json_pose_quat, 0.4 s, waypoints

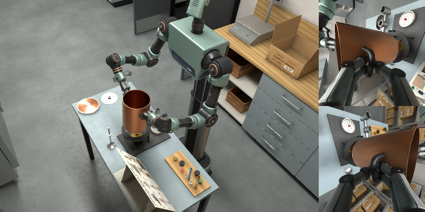R 431 -153 1140, -1 71 -71, 0 71 71, 0, tips 0 -1 142, 12 4 145, -12 5 145. L 431 76 1140, -1 -82 -57, 0 57 -82, 0, tips 0 4 143, 12 -1 145, -12 -1 145. Base. Camera 972 983 2363, -39 -56 -73, -84 54 3
{"right": {"position": [0.431, -0.153, 1.140], "rotation": [0.004, -0.001, -0.924, -0.381], "gripper": 0.000, "thumb": [0.000, -0.001, 0.142], "index": [0.012, 0.004, 0.145], "middle": [-0.012, 0.005, 0.145]}, "left": {"position": [0.431, 0.076, 1.140], "rotation": [0.005, 0.000, -0.886, 0.463], "gripper": 0.000, "thumb": [0.000, 0.004, 0.143], "index": [0.012, -0.001, 0.145], "middle": [-0.012, -0.001, 0.145]}, "base": [0.000, 0.000, 0.000]}

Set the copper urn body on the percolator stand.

{"right": {"position": [0.430, -0.154, 1.118], "rotation": [0.003, -0.001, -0.924, -0.382], "thumb": [0.000, 0.019, 0.129], "index": [0.012, -0.013, 0.136], "middle": [-0.012, -0.012, 0.136]}, "left": {"position": [0.433, 0.078, 1.118], "rotation": [0.004, 0.000, -0.886, 0.463], "thumb": [0.000, -0.016, 0.131], "index": [0.012, 0.017, 0.135], "middle": [-0.012, 0.017, 0.134]}}
